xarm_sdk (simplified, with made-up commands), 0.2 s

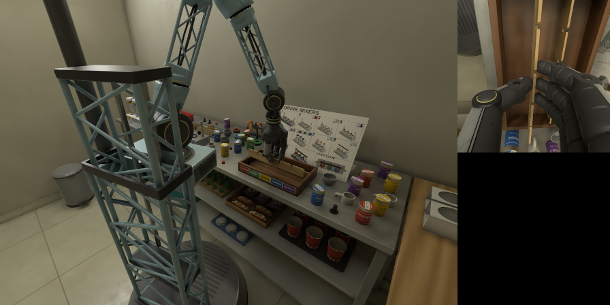R 392 -284 902, 12 0 -99, 96 -24 12, 0, tips 0 -12 176, 30 11 178, 0 10 178, -30 10 178. Base. Camera -435 -510 1367, 78 43 -46, 47 -88 -3
arm.set_servo_cartesian([392.5, -283.5, 902.3, 173.1, -1.5, 76.2])
arm.set_gripper_position(0)
arm.move_thumb(0.0, -12.1, 176.2)
arm.move_index(30.3, 10.6, 177.7)
arm.move_middle(0.0, 10.0, 178.3)
arm.move_ring(-30.3, 9.8, 178.0)
base.move(0.0, 0.0, 0.0)

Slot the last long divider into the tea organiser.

arm.set_servo_cartesian([393.3, -284.2, 897.2, 173.3, -1.0, 76.2])
arm.move_thumb(0.0, 0.0, 171.2)
arm.move_index(30.3, 4.8, 175.2)
arm.move_middle(0.0, 3.4, 175.8)
arm.move_ring(-30.3, 3.0, 175.2)
